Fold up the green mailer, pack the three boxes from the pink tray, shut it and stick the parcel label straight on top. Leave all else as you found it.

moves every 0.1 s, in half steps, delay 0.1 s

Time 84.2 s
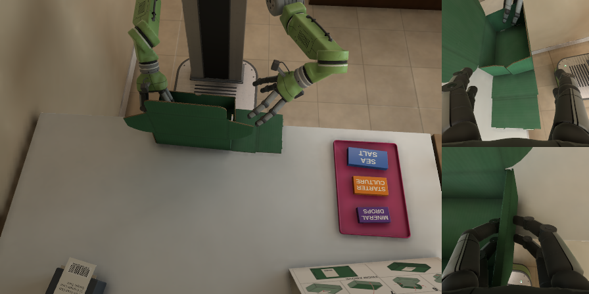C564 R445757406507579440400510501003t519483644i518502644m482501643r482482644e437714521 L524737408427568491518532593126t519574647i518422645m482423645r482577645e546708485

L469484505480520480500t500495500i500513501m500511501r500488501
L463488502482522481500i500511500m500512500r500489500
L457490500483524480500t500497499i500511499m500511499r500490499
L454492497483526480500t500494499i500511499m500510499r500490499
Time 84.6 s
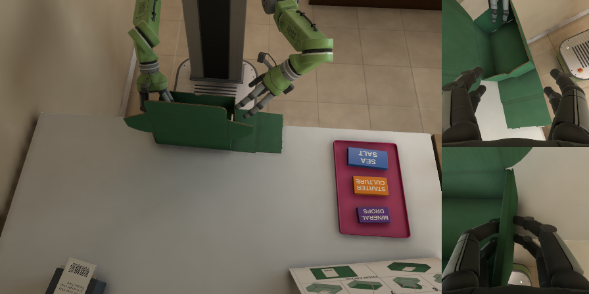C564 R445757406507579440400510501003t519483644i518502644m482501643r482482644e437714521 L518735409437577491538541583113t519568647i518438647m482439647r482562647e542708487

L454494497482526481500t500491500i500511500m500511500r500489500
L456494499483524483500t500490500i500512500m500512500r500488500
L456494499483524483500t500490500i500513500m500513500r500488500
L454494497483526480500t500491500i500512500m500512500r500488500
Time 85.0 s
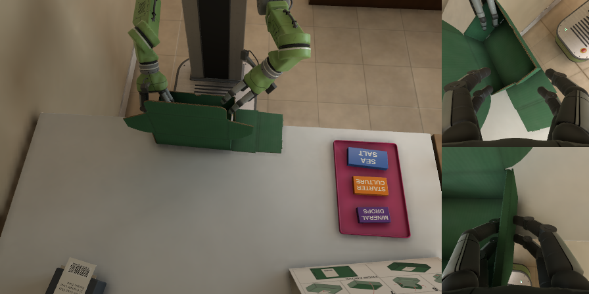C564 R445757406507579440400510501003t519483644i518502644m482501643r482482644e437714521 L508734408447584492558544569089t518557647i518452647m482452647r482549647e537709485

L454494497483526480500t500491500i500512500m500512500r500488500
Ri501474483r501521491 L453494499483524483500t500491500i500512500m500512500r500488500
L453496496483524483500t500490500i500512500m500512500r500488500
L453496493483526483500t500490500i500510500m500510500r500489500
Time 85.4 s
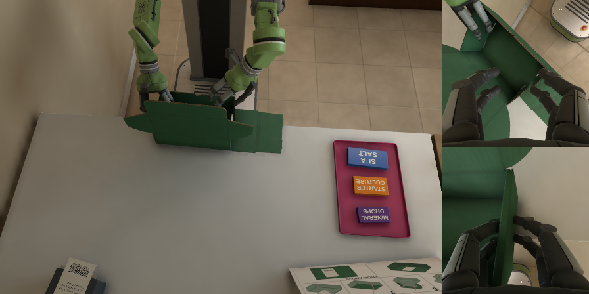C564 R445757406507579440400510501003t519483644i518502644m482501643r482482644e437714521 L498733407457590490576542550063t518546647i518466646m482466647r482535647e532709483

L450500490483528485500t500489500i500505500m500505500r500495500
L447504485484530488500t500488500i500504500m500504500r500495500
L445508478484530491500t500488500i500502500r500498500
L442510473485530492500t500497500i500507499m500507499r500493499
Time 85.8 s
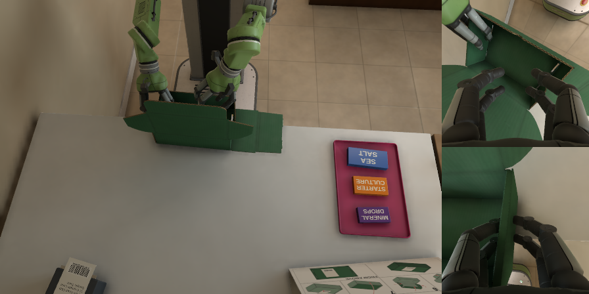C564 R445757406507579440400510501003t519483644i518502644m482501643r482482644e437714521 L487734403465593487589538527042t518532647i518474646m482474647r482527647e526710480

Ri501474483m501477486 L442510473487530494500t500491497i500517495m500517495r500483495
L442510473486530495500t500499500i500501500m500501500r500499500
L443512471486530495500t500497500i500495501m500495501r500505501
L443512474487528497500
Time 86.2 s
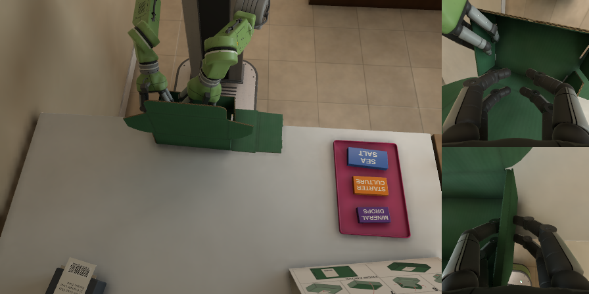C564 R445757406507579440400510501003t519483644i518502644m482502643r482482644e437714521 L474737397466593486594534502026t518525646i518483645m482483645r482518645e520710473

L439512478489524498500
L437512487491516498500
L436510497496508499500
L445512505
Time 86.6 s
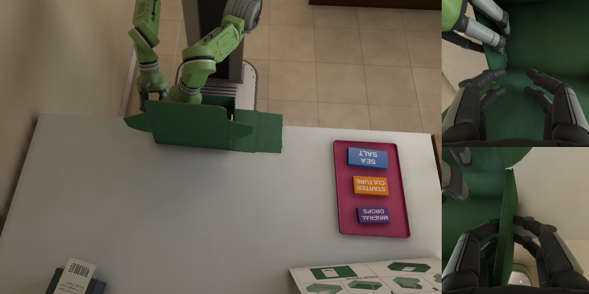C564 R445757406507579440400509501003t519483644i518502644m482501643r482482644e437714521 L461740393467593486594531485033t518525646i518475646m482475646r482525646e513708468

L461514505
L478518504499500502500
L495518503
L503518503
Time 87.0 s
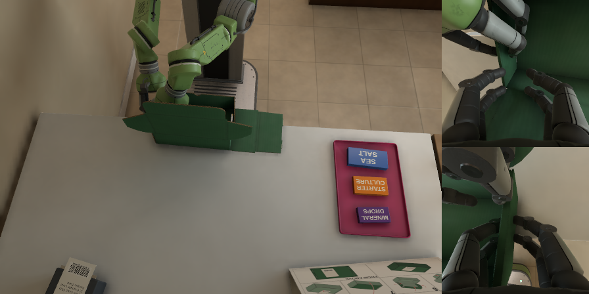C564 R445757407507580440400510501003t519483644i518502644m482501643r482482644e437714521 L453743393466593486594532485032t518525646i518476646m482475646r482525646e509707467

Rt499520489i501473482m501477485r501521491 L506524502i500498501
L506530502i500499502
L507534501i500499503
L507536501
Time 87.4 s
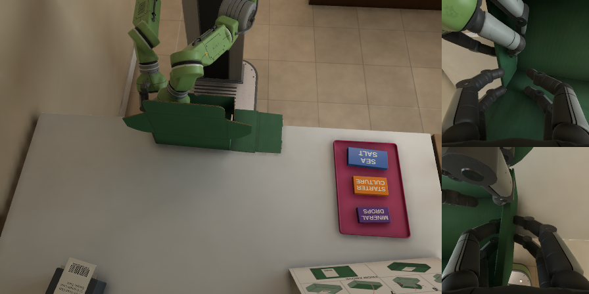C564 R445757407507580440400509501003t518483644i518502644m482502644r482482644e437714521 L453744393464592486593534484035t518525646i518474644m482475646r482525646e509708468

hold
Li500502504
hold
Li500503505
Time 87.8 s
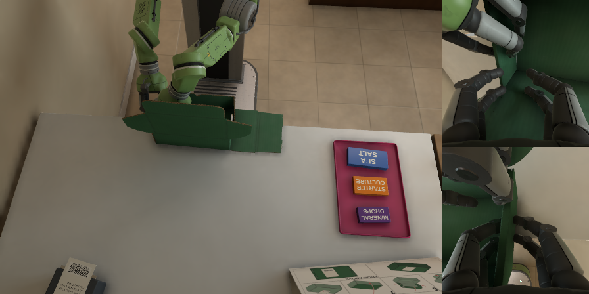C564 R445757407507580440400509501003t517483644i518502644m482501644r482482644e437714521 L454744393463592486592535484037t518525646i518472644m482475646r482525646e510709468

Li500504505
Rt501515493i501480488m501484491r501514496 L502534501i500505505
Rt501511495i501485492m501489494r501508498 Le495522509
Rt501508497i501488494m501493497r501504499
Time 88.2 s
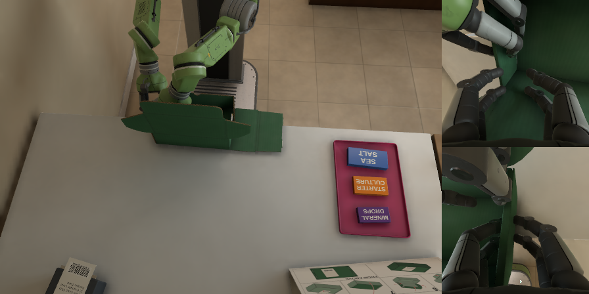C564 R445757407507580440400509501004t518483644i518503644m482502644r482481645e437714521 L454744393462592487592535484037t518525646i518472647m482475646r482525646e510709467

Rt500505498i501490495m501495498r501501499 Li500506503
Rt500503499i501492496m501497498r501500499 Li500507502
Rt500502500i501493497m501498499r501499500 Li500508502
Rt500501500i501493497m501498499r501498500 Li500508501
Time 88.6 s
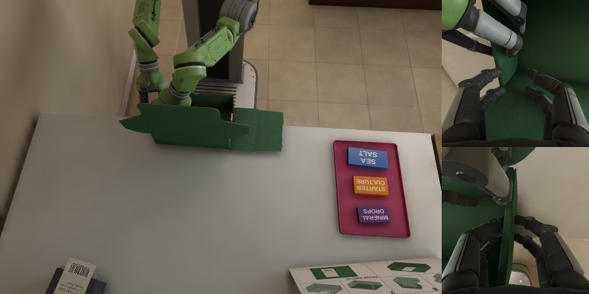C564 R445757407507579440400509501006t518483644i518505645m482503645r482480645e437714521 L454744393462592486592535484037t518525646i518472648m482475646r482525646e510709467

Ri501494497m501499499 Li500507500
Rt500500499i501494497m501500500 Li500499500
Ri501495498m501501501 Li500496500
Ri501495498m500499499 Li500494500
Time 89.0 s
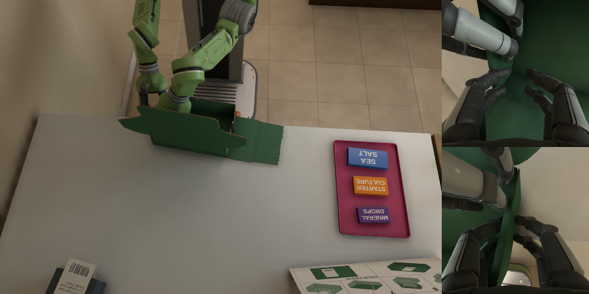C564 R445757406507580440400510501007t518482645i518505645m482503644r482478646e437714521 L454749393465593486593533485026t518525646i518483648m482475646r482525646e510710468

Rt500503499i501490495m500494497r500504499 L500492506i500492500
Rt500504499i501488494m500493496r500506499 L497476503i500491500
Rt500506499i501486494m500492497r500508498 L496464502i500490500
Ri501487494m500494498 L496458502i500491501
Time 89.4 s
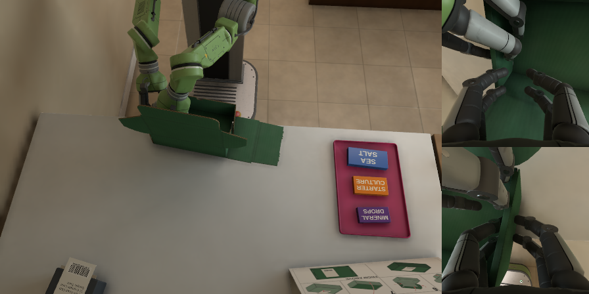C564 R445756406507579440400510501006t518482644i518505645m482501643r482479645e437714521 L454745393466593486594532485030t518525646i518479647m482475646r482525646e509710468

Ri501487495 L496466505i500492501
Ri501488494 L499482504i500499500
Ri501488494 Li500502499
Ri501488494 Li500503499
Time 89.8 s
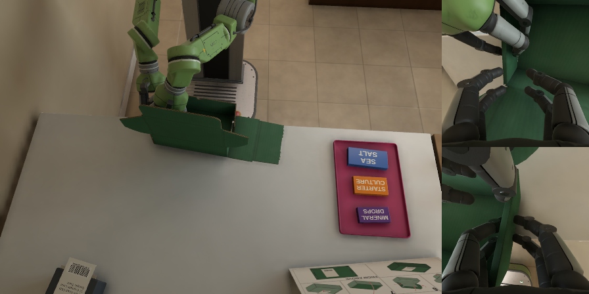C564 R445756406507579440400510501006t518482645i518504645m482500644r482479646e437714521 L453740393466593485594532485037t518525646i518472647m482475646r482525646e508707467

hold
hold
Li500501500
L505498504
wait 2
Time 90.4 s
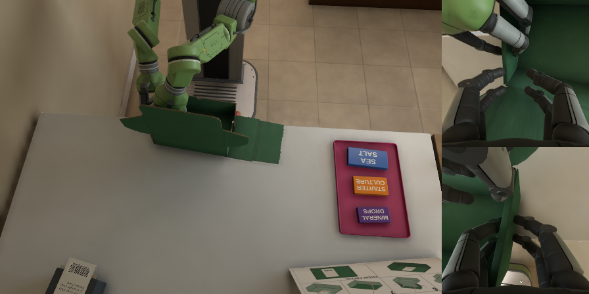C564 R445757406507579440400510501006t518482645i518504645m482501644r482479646e437714521 L453740394466593486594532485034t518525646i518474646m482475646r482525646e509707467

hold
R500498503500496500500i501488493m500496498 L500498503500498500500
R499498502500492500500 L502498504500494500500
R497498500500490500500 L505498504500490500500
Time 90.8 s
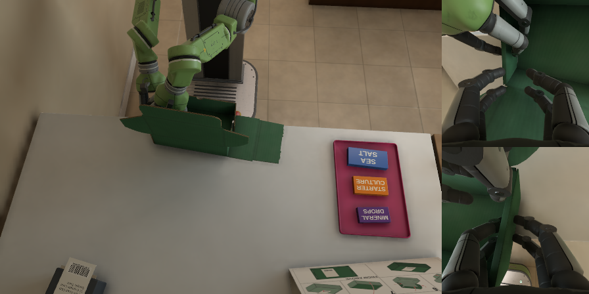C564 R445756406509579440400510499006t518482645i518504645m482500644r482478646e437714521 L453740394466593485594532486034t518525646i518475646m482475646r482525646e509707467

R500498500500486500500 L506498505499486502500
R500498500500484500500 L506498505497484500500
R500498500500486500500 L505500507500486500500
R500498500500490500500 L505498504500490500500
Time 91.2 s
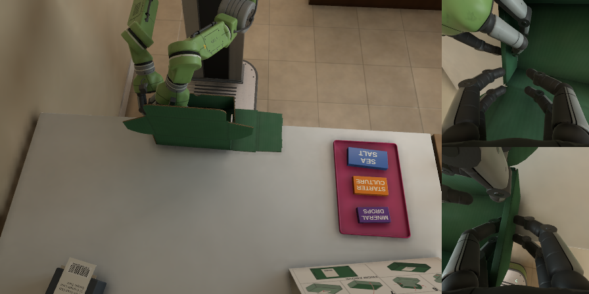C564 R445756406515579441401510489005t518482645i518504645m482501644r482479646e436714520 L454740394468593481595532495034t518525646i518475646m482475646r482525646e509709470

R499500502500492500500 L505500504500492500500
hold
R502498501
Ri501487493r501506498
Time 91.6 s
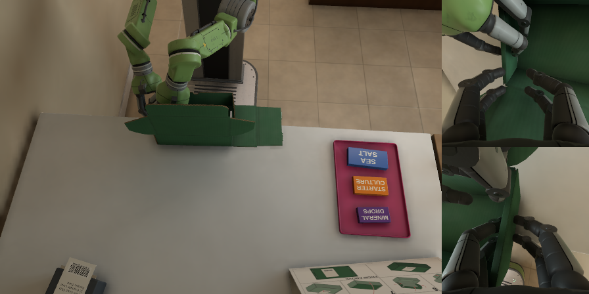C564 R444757406517579442402510485006t518482645i518504645m482501644r482479646e436714519 L455740395469593480595532500034t518525646i518475646m482475646r482525646e509709471

hold
Rt500505498i501490495m500497498r500505499
Rt500502500i500497499m500499500r500502500
Rt500499500i500501500m500501500r500499500
Rt500499500i500501500m500501500r500499500
Rt500498500i500502500m500502500r500498500
Rt500497500i500502500m500502500r500497500
Rt500494500i500508500m500508500r500494500
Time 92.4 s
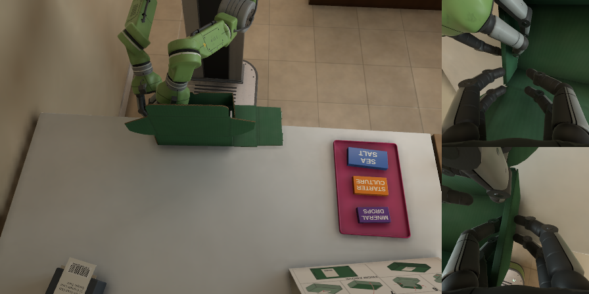C564 R445757406517579442402510485010t518480645i518506646m482503644r482477646e436714519 L455740395469593480595532500034t518525646i518475646m482475646r482525646e509709471

Rt500490500i500518500m500519501r500491500
Rt500492501i500520501m500522502
Rt500497501m500518502r500497500
Rt500501501r500501500
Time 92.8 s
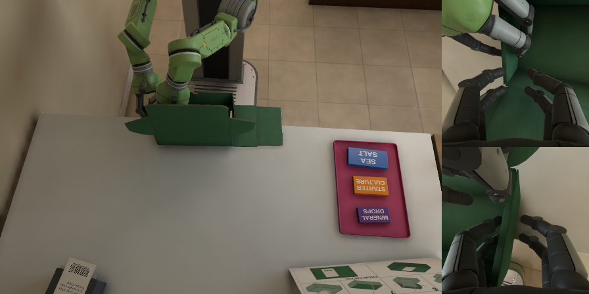C564 R445756406517579442402510485033t518471646i518520646m482517645r482469646e436714519 L455740395469593480595532500034t518525646i518475646m482475646r482525646e509709471

Rr500503500
Rm500502500r500503500
Ri500501500
Rm500501500
hold
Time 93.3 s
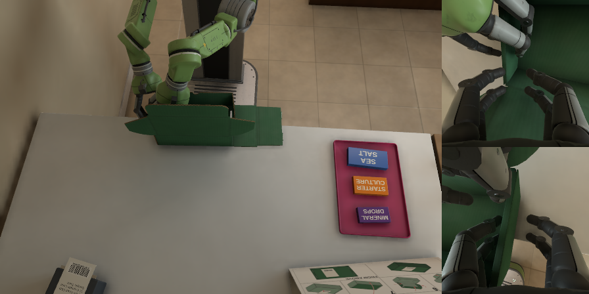C564 R445756406517579442402510485040t518472646i518528647m482528646r482471646e436714519 L455740395469593480595532500034t518525646i518475646m482475646r482525646e509709471

hold
R505498504499504502500 L537482509507492504500t500506500i500495500m500494500r500505500
R507496504499508502500t500506499i500491498m500492498r500508499 L575470518513482509500e539504505
R510496504500510500500t500502500i500498500m500498500r500501500 L591472530518466513500e546514517
R511496502500510500500t500504499i500495499m500495499r500505499 L593484539522452514500m500498500
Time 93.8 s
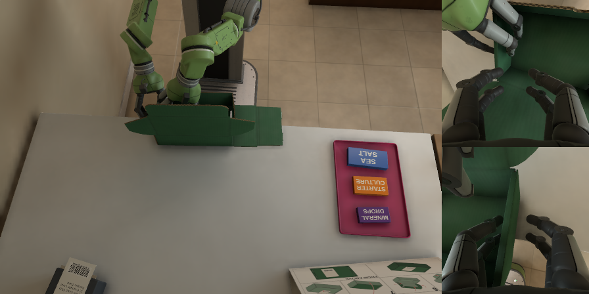C564 R445756406515579441401510488034t518475646i518524646m482525646r482474646e436714520 L464736397466593482593536511043t518530646i518471647m482471646r482529647e513710471

R510496504500510500500t500499501i500502501m500502501r500500501 L593488542525446514500
R507488504500510500500m500501501r500500501 L592490544525446514500
R505452507 L592492541526446515500
R502416513500500503500 L589494538528448517500
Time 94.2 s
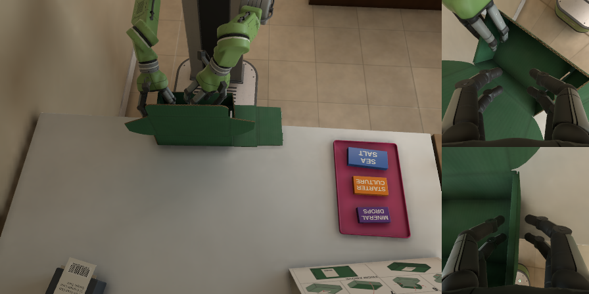C564 R447754406511579440401510495034t518475647i518525646m482525646r482475647e437713521 L484734405463591484576540551045t518531646i518470646m482470646r482530646e524712480

R504412511502488507500e500482484 L584498531531454522500e523494520
R506428502505474512500e502492464 L580506525536460529500
R508460494510460519500 L575512518538466536500
R512484486513450525500 L572514515536468537500
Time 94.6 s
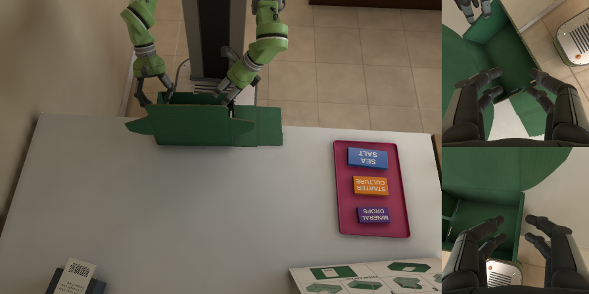C564 R448737408513581443402503483034t518474647i518525647m482525647r482475647e437710518 L502734412450586492547535581045t518531646i518470646m482470646r482530646e533712487

R512498486514444526500 L569516515535470539500
R513494488513444528500 L568514517535470539500
R512494489512446526500 L568512517535468539500
R514496491512446526500 L568512520536468537500
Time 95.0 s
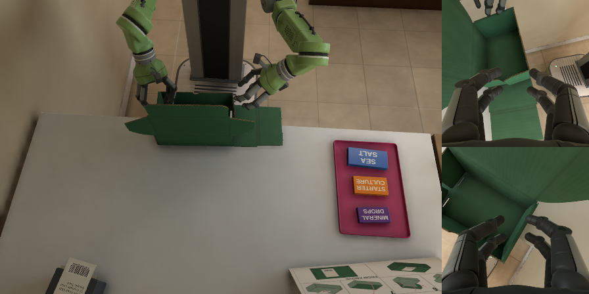C564 R451737405516589458417489445034t518475647i518525647m482525647r482475647e437706506 L516737414428569498517520596045t518531646i518470646m482470646r482530646e541709489

R514498491513446525500 L566514518536470537500
R513496488513444525500 L565516517534470538500
R513496488513444528500 L568516517534470538500
R513498488513446528500 L566514518535470539500
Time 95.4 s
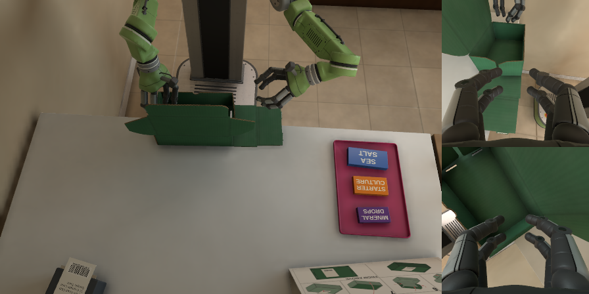C564 R454737402512595473450483415034t518475647i518525647m482525647r482475647e439701494 L530739418412547495492495600045t518531646i518470646m482470646r482530646e549706489

R515496489512446526500 L565514520535468539500
R514502491510450525500 L561516522535470536500
R512534495508462518500 L554526526535470536500e532510506
R513570498505476510500e508514488 L548540534538470536500e524530515
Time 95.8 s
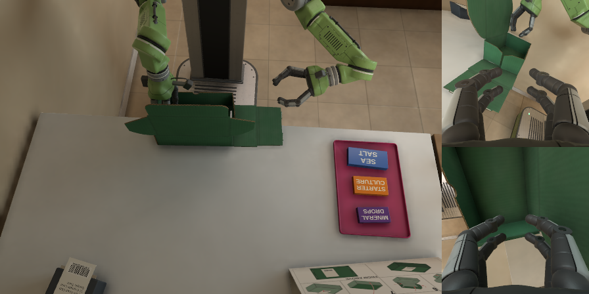C564 R457738400502599484489485402034t518475647i518525647m482525647r482475647e443697484 L544742421404523483476464590045t518531646i518470646m482470646r482530646e557704489

R510594501502490504500e504504501 L533566545539472534500e512550526
R507592501499498502500e502494507 L521588555540474533500e508550531
R506570502 L512602562540474533500
R503540503 L509598559542474531500
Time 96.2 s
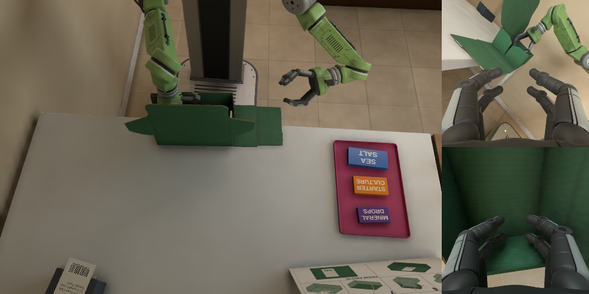C564 R459757400499599487497487401034t518475647i518525647m482525647r482475647e445698483 L552758431406505467472433568045t518531646i518470646m482470646r482530646e561713494

R500522503 L503586542542472531500
R499514502 L496568520542470531500
R497512500 L484546491542470529500
R497516503 L475528465542468529500
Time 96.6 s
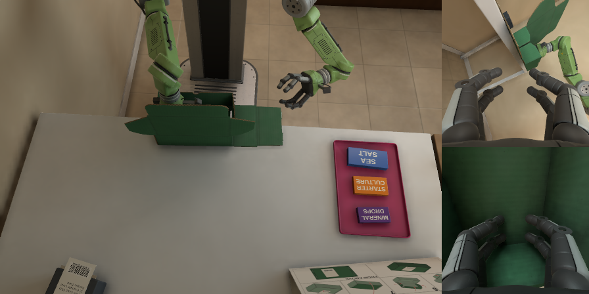C564 R460761400500599486497486401035t518474647i518525647m482525647r482475647e445699484 L553775437415496447481409538045t518531646i518470646m482470646r482530646e562721499

R497516503 L470516450542468529500
R497516500 L470512447540468527500
L478508459530474521500
L486504474518482513500
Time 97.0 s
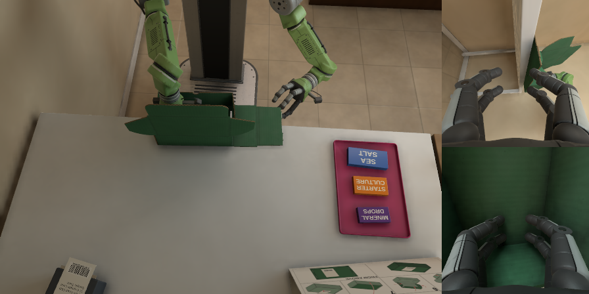C564 R460761400500599487497487401034t518475646i518525647m482525647r482475646e445699483 L547779427429498429496400506045t518531646i518470646m482470646r482530646e552723503

L495500485509492505500
Rr500499501e500554503 Le480514517
Rt501500501 L498498499
Re500524506 L497498500500498500500e488510511
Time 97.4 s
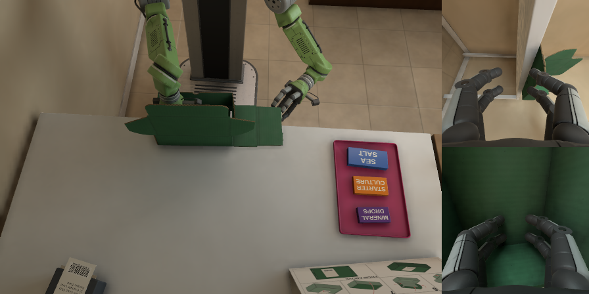C564 R460761400500599487497487401034t518475646i518525647m482525647r482475646e445703483 L546779424433500426500400500045t518531646i518470646m482470646r482530646e548724505

Re500506506 Le492508506
L497500500500500500500
hold
hold
Rr500498501
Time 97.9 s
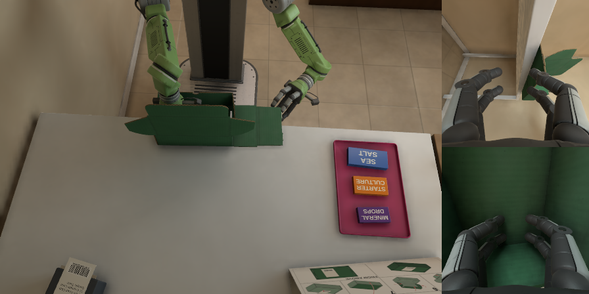C564 R460761400500599487497487401034t519475647i518525647m482525647r482475646e445705483 L546779424434500425500400500045t518531646i518470646m482470646r482530646e547725506

L497500497
hold
L497500497
hold
hold
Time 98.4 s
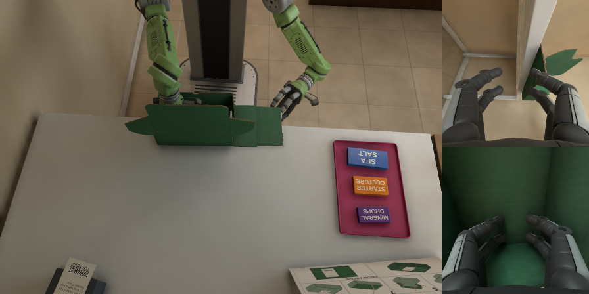C564 R460761400500599487497487401034t519475647i518525647m482525647r482475646e445705483 L546779424434500425500400500045t518531646i518470646m482470646r482530646e547725506

hold
L492496469
L487488446
Rr500497501e500516506 L489464458
L492442485
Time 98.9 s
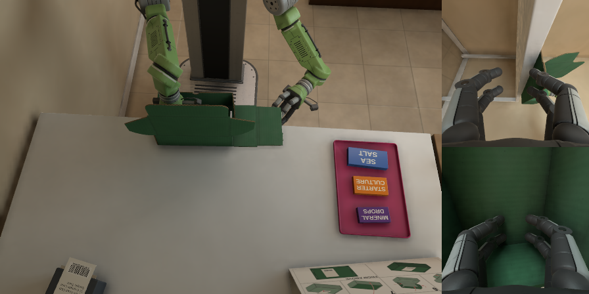C564 R460761400500599487497487401034t519475647i518525647m482525647r482475647e445705483 L544777417433500426500400500045t518531646i518470646m482470646r482530646e547725504

L490430499500502500500
L484428500500508500500
L478432494499514502500r500502500
Rt500499501 L471438488499522502500
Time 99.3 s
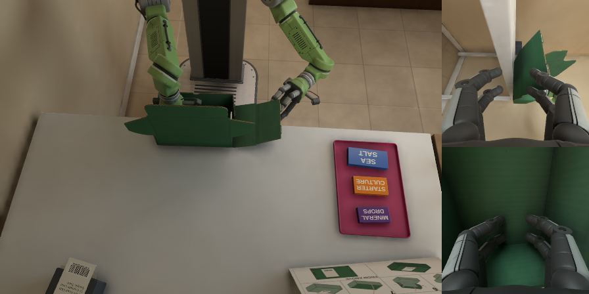C564 R460761399500599487497487401033t519476646i518525647m482525647r482476646e445706483 L541763416431501428499400500045t518531646i518470646m482470646r482528646e542720508

L463444478500530500500r500503501
L460450470500536497500
Rr500496501 L456458462500538494500r500504501
Rt500498501 L453464456501534490500
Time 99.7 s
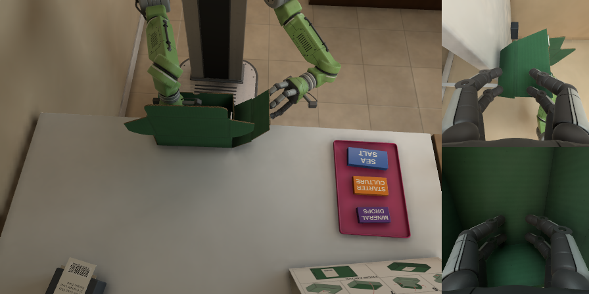C564 R460761399500599487497487401033t519476646i518525647m482525647r482476646e445706483 L533751412416501445498400500045t518531646i518470646m482470646r482530647e545717503

L449472458502530489500
L444478464502526489500
L437484469502520489500
Rt500498501 L435486474502518486500
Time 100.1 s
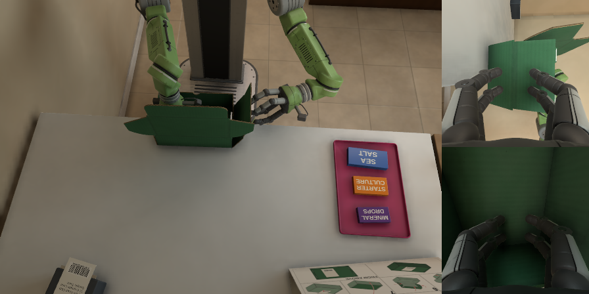C564 R460761399500599487497487401034t519475647i518525647m482525647r482475646e445706483 L522746403407509465491400500045t518531646i518470646m482470646r482531647e548713491

L445486481501514474500
L457484486502510464500
L467486492500504460500
L474488493499502459500r500500501
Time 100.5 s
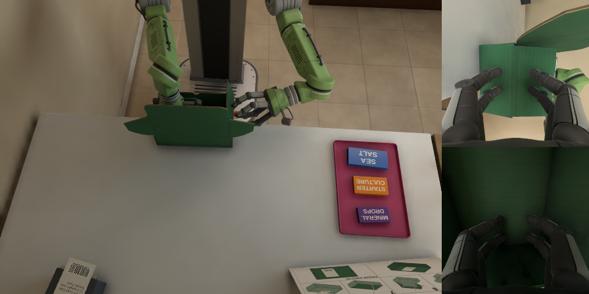C564 R460761399500599487497487401034t519475647i518525647m482525647r482475646e445706483 L511743400407528474471404501045t518531646i518470646m482470646r482531647e545710487

Rr500496502 L477492496499500459500
L479494497499500459500
L480496498497496458500r500501500
L483498498494494458500
